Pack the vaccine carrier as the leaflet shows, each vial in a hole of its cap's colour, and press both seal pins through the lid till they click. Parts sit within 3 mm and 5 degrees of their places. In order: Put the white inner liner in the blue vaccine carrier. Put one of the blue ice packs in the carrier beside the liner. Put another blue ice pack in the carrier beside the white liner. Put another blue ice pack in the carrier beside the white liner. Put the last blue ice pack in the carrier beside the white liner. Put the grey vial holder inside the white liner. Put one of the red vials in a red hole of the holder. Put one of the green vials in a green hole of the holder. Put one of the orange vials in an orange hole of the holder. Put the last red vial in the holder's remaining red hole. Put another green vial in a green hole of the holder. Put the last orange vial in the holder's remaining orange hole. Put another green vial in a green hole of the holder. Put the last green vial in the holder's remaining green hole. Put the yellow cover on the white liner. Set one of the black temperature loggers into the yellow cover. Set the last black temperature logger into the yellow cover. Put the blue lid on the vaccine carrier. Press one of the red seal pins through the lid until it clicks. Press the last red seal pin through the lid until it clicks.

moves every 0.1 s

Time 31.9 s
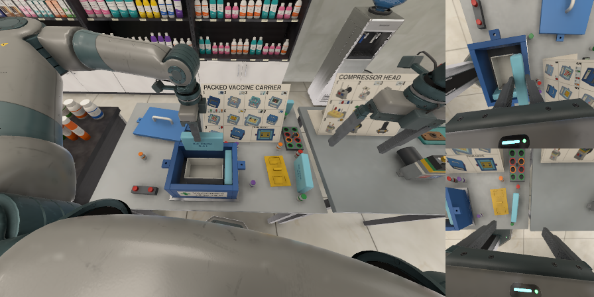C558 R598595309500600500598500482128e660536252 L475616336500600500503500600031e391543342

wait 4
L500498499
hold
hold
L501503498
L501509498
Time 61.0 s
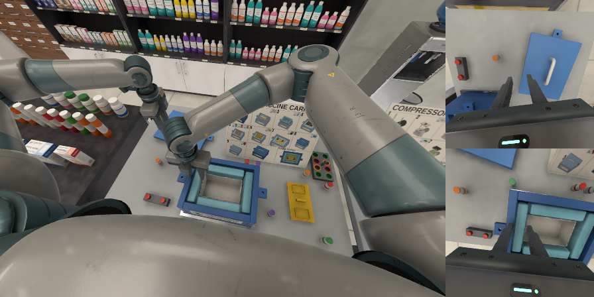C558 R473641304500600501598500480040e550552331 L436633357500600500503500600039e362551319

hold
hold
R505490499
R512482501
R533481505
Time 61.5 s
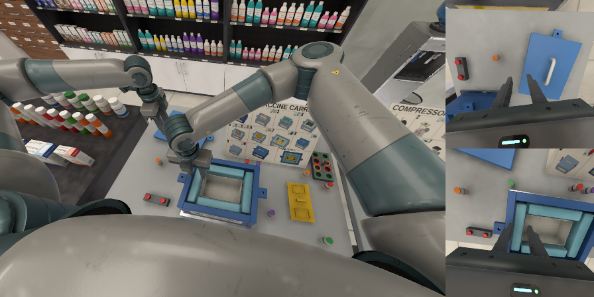C558 R475638304500600500598500480040e552551331 L436633357500600500503500600039e362551319

R555487509
R573493512
R582497513499500500494
R586499513
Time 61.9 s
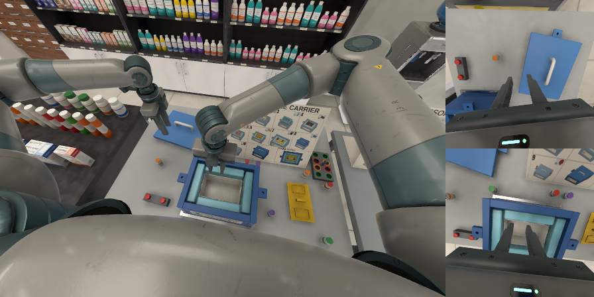C558 R496636308500600500598500480034e572547331 L436633357500600500503500600039e362551319

R587500513e592492479 L500499498
R587500513e592490471
R587499513e590489465
R587500513e589492458
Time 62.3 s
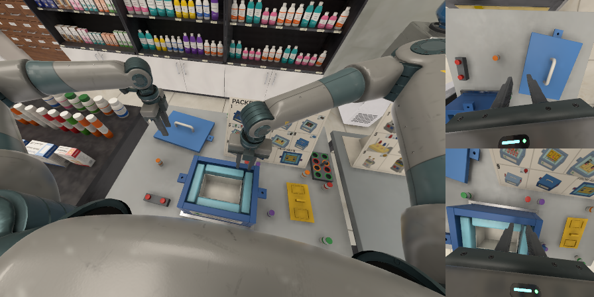C558 R520637313500600500598500480034e601546323 L436634356500600500503500600039e361552319

R587498513e587493451
R588500513e583493445
R588499514e578493440
R588501514e571495437
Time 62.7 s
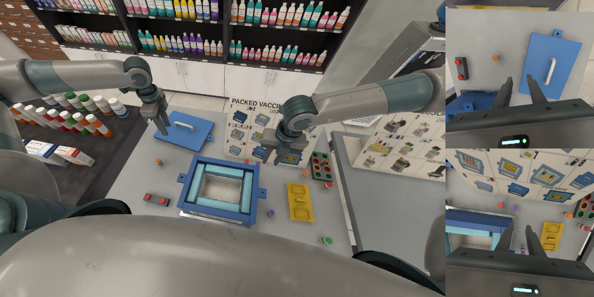C558 R550636318499600500598501481034e627543306 L436633356500600500503500600039e361551318

R587502514e563496436
R587504513e555499436
R587506513e547501438
R587508513e541503440
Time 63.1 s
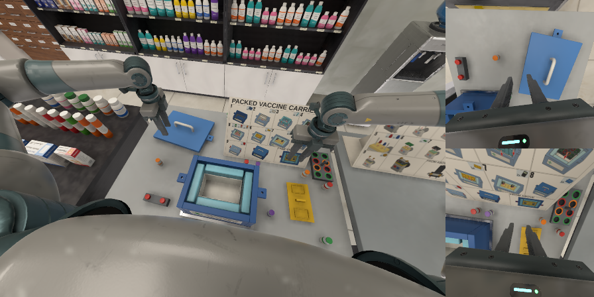C558 R577638322499600500598500481034e646542286 L436633357500600500503500600039e361551319

R587510514
R586512514
R585514514
R583517513
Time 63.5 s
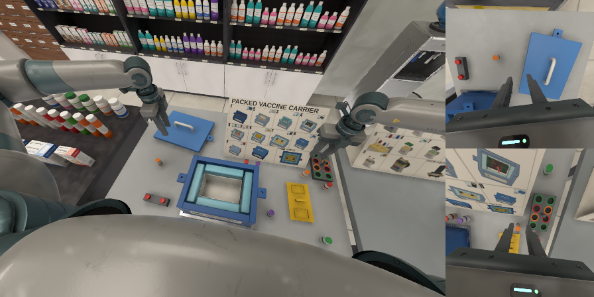C558 R603642327499600499598501480034e655545269 L436633357500600500503500600039e361551319

R577520512e512509472
R559524509e507510484
R538525505e502509495
R519520503e500507501
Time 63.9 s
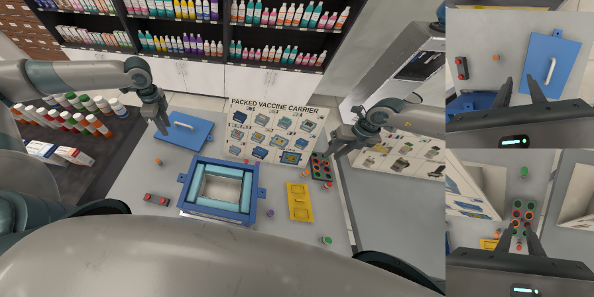C558 R621650330499600499598500480034e658548261 L436633357500600500503500600039e360552319

R508511501
hold
hold
hold
hold
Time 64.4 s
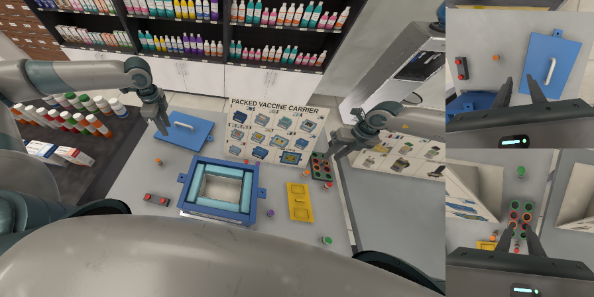C558 R622652330500600500598500480034e659549261 L436633357500600500503500600039e361552319

hold
R498499499
hold
R498499499
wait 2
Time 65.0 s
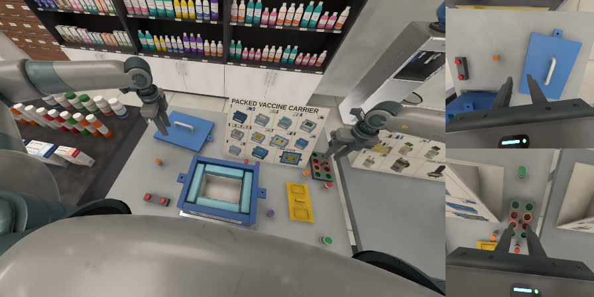C558 R622652330500600500598500480034e659549262 L436633357500600500503500600039e361552319

hold
R500503499
R500507499
R501512498
R501516498
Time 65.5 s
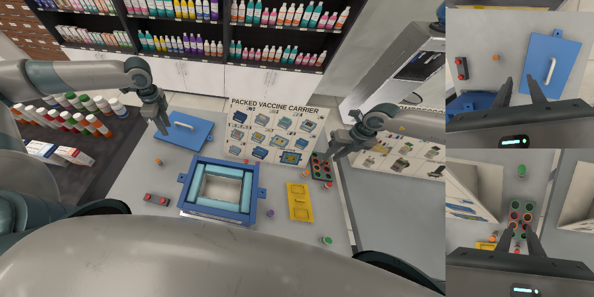C558 R622654330500600500598500480034e658550262 L436633357500600500503500600039e361552319

R500524499
R500530499
R500529499
R500524499501500501500
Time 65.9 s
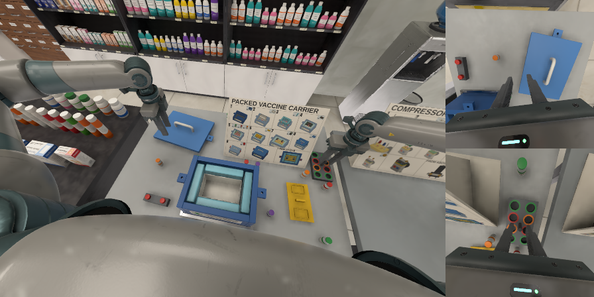C558 R622663330500600499598500480034e658554264 L436633357500600500503500600039e361552319

R500515499
hold
hold
R499500499500500500466
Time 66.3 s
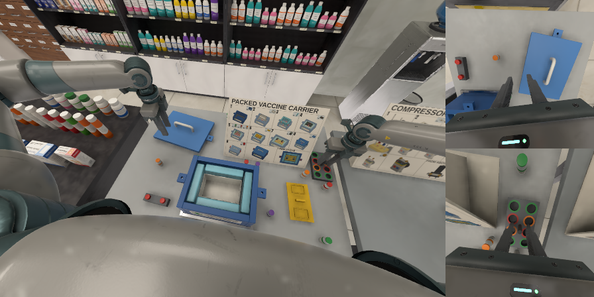C558 R622666330499600500598501480034e657555265 L436633357500600500503500600039e361552319

hold
hold
hold
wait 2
R500488499
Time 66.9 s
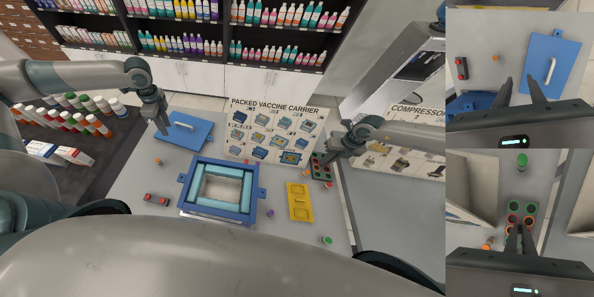C558 R622666330500600500598500480011e657556265 L436633357500600500503500600039e361552319

R500474499e502487497
R500452499
R500434499
R500421499
